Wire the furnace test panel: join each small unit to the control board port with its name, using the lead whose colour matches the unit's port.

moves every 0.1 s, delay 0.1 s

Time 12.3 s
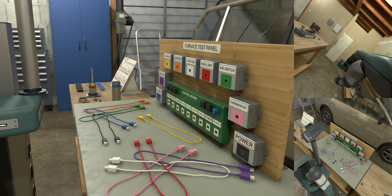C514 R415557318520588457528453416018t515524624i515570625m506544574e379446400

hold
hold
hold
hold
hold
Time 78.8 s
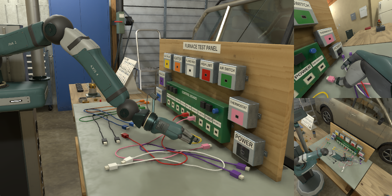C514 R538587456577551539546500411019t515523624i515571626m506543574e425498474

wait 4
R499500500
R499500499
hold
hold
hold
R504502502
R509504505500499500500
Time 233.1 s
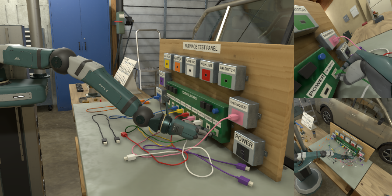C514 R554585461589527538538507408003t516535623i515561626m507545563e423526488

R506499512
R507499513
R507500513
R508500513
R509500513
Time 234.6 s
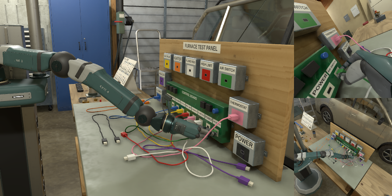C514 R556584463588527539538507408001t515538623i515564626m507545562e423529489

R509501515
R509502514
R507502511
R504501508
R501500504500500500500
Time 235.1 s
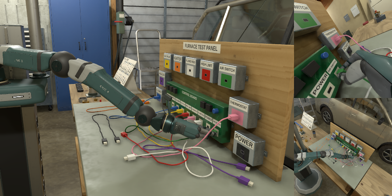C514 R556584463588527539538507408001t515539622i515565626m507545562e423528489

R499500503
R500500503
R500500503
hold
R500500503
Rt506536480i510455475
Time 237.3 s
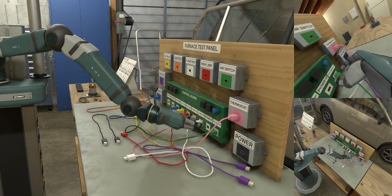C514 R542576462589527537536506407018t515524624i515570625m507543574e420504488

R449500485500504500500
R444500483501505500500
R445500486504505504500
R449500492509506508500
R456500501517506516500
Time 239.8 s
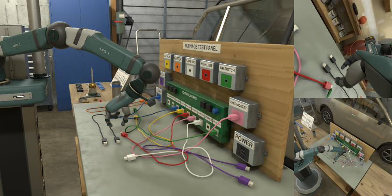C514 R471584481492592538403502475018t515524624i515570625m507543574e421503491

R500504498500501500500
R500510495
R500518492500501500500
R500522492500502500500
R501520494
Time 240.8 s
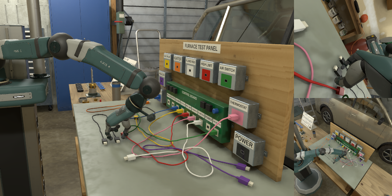C514 R472596478492592539403501477018t515524624i515570625m507543574e423512489

Rt500504500i500496500
hold
Ri500496500
Rt500503500i500496500
Rt500503500i500496500
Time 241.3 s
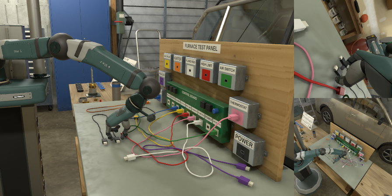C514 R472596478493592538403502477012t515528624i515566625m507543574e423513489

Ri500496500
Rt500503500i500495500
Rt500503500i500495500
Rt500503500i500495500
Ri500497499
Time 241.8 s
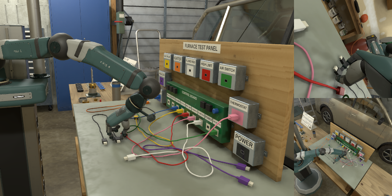C514 R472596478493592538403502477007t515530624i515561626m507543574e423513489

Rt500507498i501492497m500500498
Rt501513496i502487495m500500497
Rt501514495
Rt501515496i502487496m500500497
Rt501514496i502486495m500500497
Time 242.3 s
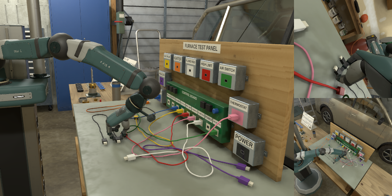C514 R472596478493592538403502477005t515532624i516560625m507543571e423513489

Rm500500497
Rt501513496m500500497
R500499500
R500496500501499499500i502487495m500500497
R499492500502498498500
R499487499505493493500i502487496m500500497
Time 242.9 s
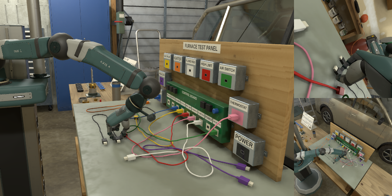C514 R472595478493592539403503476005t515532624i516560625m507544566e422510489

R499482498510486487500
R499482498514476480500
R499485498516468476500t501512496m500501498
R499490498515462473500
R500495499512458473500
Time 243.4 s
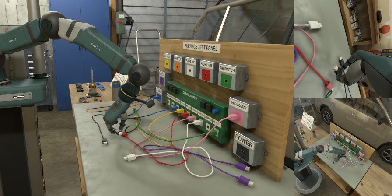C514 R472587478501582557425539446005t515532624i516560626m507544563e414487488

R501498499509455473500
R502499500505454474500
R502499501501453476500
R502499502497452477500
R502499503493451478500
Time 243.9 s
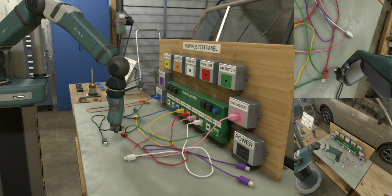C514 R472586478485578561509562422005t515532624i516560626m507545563e405473490

R501498504490452480500
R501498504487452482500
R500498504483453482500
R499499505480454483500
R498500506478456484500
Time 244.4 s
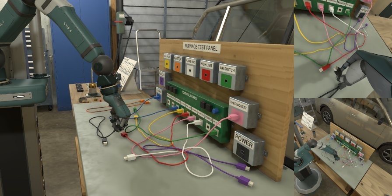C514 R472586478477595522584531456005t515532624i516560626m507545563e398464494

R498505506476459486500
R498510506476463488500
R498514505478470490500
R498517504481476491500
R498517503486484494500
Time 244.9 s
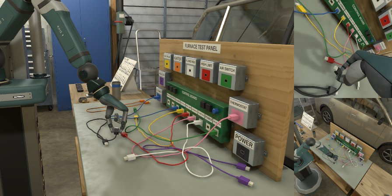C514 R471590479498597476600504509005t515532624i516560626m507545563e397463497

R499514502491490496500
R499509501
R500506501
R500503500500500500500
hold
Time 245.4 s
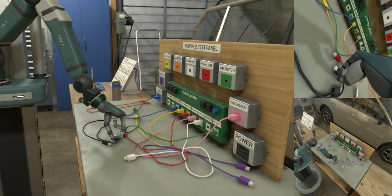C514 R471596479510592462597500525005t515532624i516560626m507545563e402467497

hold
hold
hold
R501500499510511501500t501509497i502489496
R502499497520523502500t501508498i502491497
R501499495526533501500t500507498i501492497
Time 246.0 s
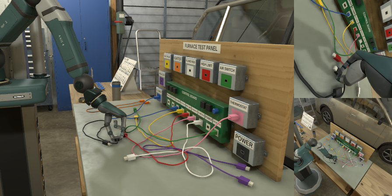C514 R472596479503597474600499509006t515531624i516559625m507545563e401467496

R500500494528538498500t501507499i501493498
R499501495525535495500t501506499i501494498m500500501
R498502496520529493500
R498501497517525492500t502505499
R497501497517525491500i500495499m500500501
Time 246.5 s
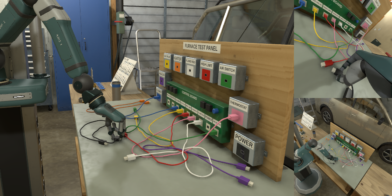C514 R471596478509599514588499453006t515531624i516560625m507545563e401467493

R496503497521530485500m500500502
R494504497524534478500
R493505498524531473500
R494506498521525471500
R495507499518519471500t500505499
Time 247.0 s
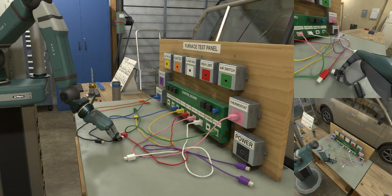C514 R471597478557575534551499414006t516531624i515560626m507545565e406474490

R495507500515514471500
R496507500512510474500
R497506500510507478500
R499504500506503486500
hold
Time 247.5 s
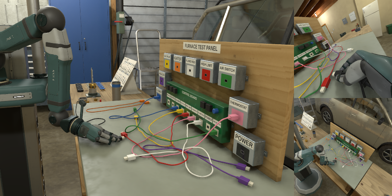C514 R470598478586538533536500407006t516531624i516560626m507545565e416492486

hold
R500501500
hold
Rt499508498i501492498m499500501
R500499500t500513496i502487495
R501496500t501519494i503481493m499500500
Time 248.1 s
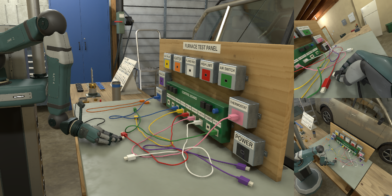C514 R470598478587537533536500407006t516531624i516560626m507544565e416493486

R503490499m500500499
R506481498m500500498
R512468496500500500500
R518456494500500499500m500501498
R525448492
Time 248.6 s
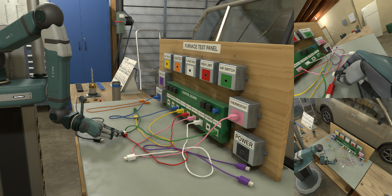C514 R474587477587537533536500407005t515532624i516559625m506545564e410480488

R531445489501500499500
R537447487501501499500
R541450485501501498500
R540455485
R536461487501501499500
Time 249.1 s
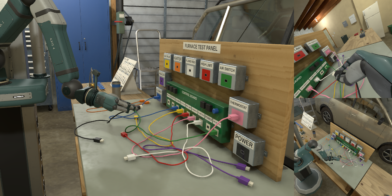C514 R492560470588534533535501406006t515532624i516559625m506545563e398465492

R527471490
R518481493500500499500
R508491496
R502497498
hold
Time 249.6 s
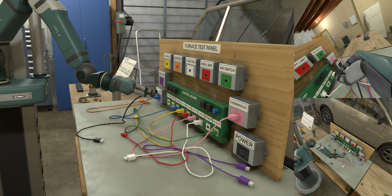C514 R503549467588533533535501406006t515532624i516559625m506545563e396463492

hold
B499500500
B490500500
B476500500
B465500500
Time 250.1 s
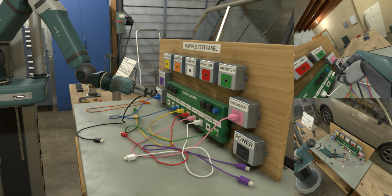C514 R502549470588533533535501406006t515532624i516559625m506545563e395463496

B465500500
B476500500
hold
hold
hold
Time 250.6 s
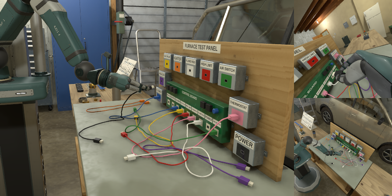C514 R498549480588533533534501406006t515532624i516559625m506545563e392463506

hold
hold
hold
hold
hold
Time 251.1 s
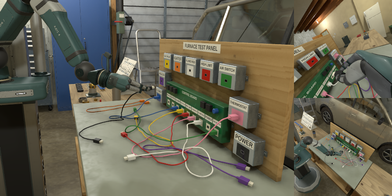C514 R498549480588533533535501406006t515532624i516559625m506545563e392463506

R501506496500501500500
R502515489500502499500
R505527481501503499500
R507538474501504499500
R509545469501505498500
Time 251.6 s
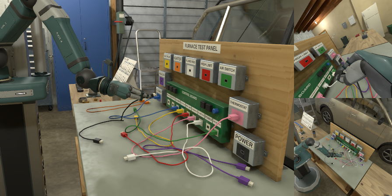C514 R500557475590532530532501405006t515532624i516559625m506545563e396468503

R513547468502505498500
R522540476501503498500
R532529487501500498500
R544516500500498499500
R552507509500496500500
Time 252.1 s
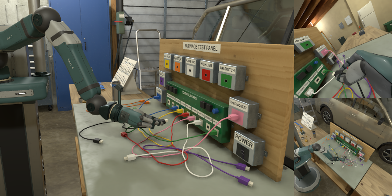C514 R512577464592528527528503404006t515532624i516559625m506545563e408489495

R551504512500496500500
R545505511500496500500
R537508508500497500500
R530510505500498500500
R524510504
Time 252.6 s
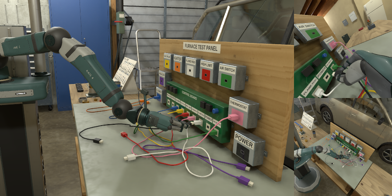C514 R536581469590528533534503406006t515532624i516559625m506545563e416507498

R519509503500499500500
R512506501
R506503500
R503501499
R502501500
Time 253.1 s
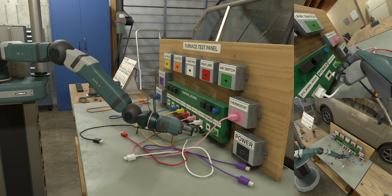C514 R543585470589528535536503407006t515532624i516559625m506545563e418519499

hold
R501500500
hold
hold
hold
R503501501500500500500
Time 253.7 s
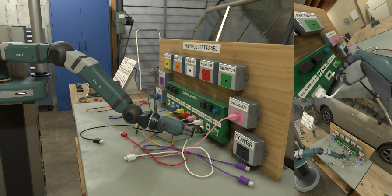C514 R544585470589528535536503407006t515532624i516559625m506545563e418520499

R506502502501500500500
R508502503502500500500
R508501503502500500500
R507500502
R505500501
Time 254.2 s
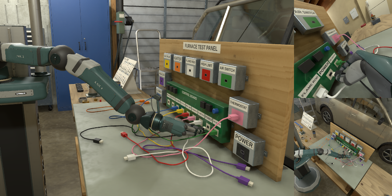C514 R547586471589528536536505407006t515532624i516559625m506545563e418525500

R504500501
R504499501
R503500502500500500500
R503500501
hold
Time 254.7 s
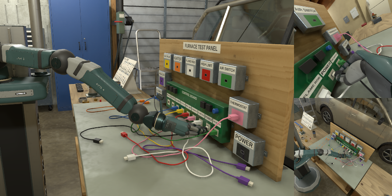C514 R549586472589528536537505407006t515532624i516559625m506545563e418528501

hold
hold
R502499500
hold
R503498501
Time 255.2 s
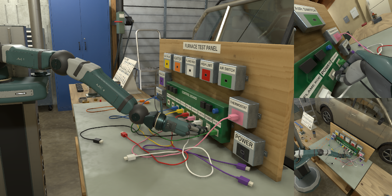C514 R550586472589527537537505407005t515532624i516559625m506545563e418529501

R503497501
R503497501500500500500
R503496501
R503497502
R503498502
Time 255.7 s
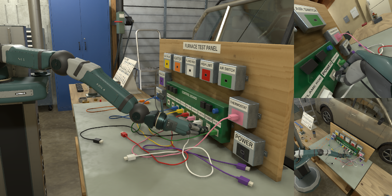C514 R550585472589528537537505407005t513532624i516559625m506545563e419529501

R503499503
R503499504t505519494
R502498504500499499500
R501498505
R502499505
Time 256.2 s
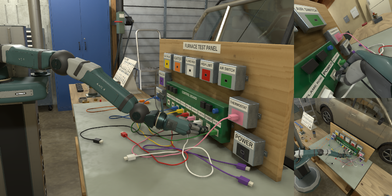C514 R550585473589527537537505407005t514532624i516559626m506545563e419528501

R503499505
R503499506
hold
R504500506
Rt504516495
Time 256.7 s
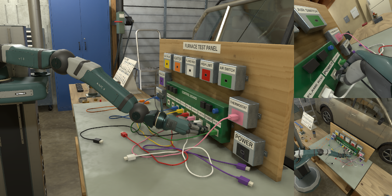C514 R550585473589527537537505407005t514533624i515560626m506545563e419528501

hold
hold
R503499503t505521492i505475489
R502500500500500500500t505522492i505474489
R503500500
Rt505523491i505475489
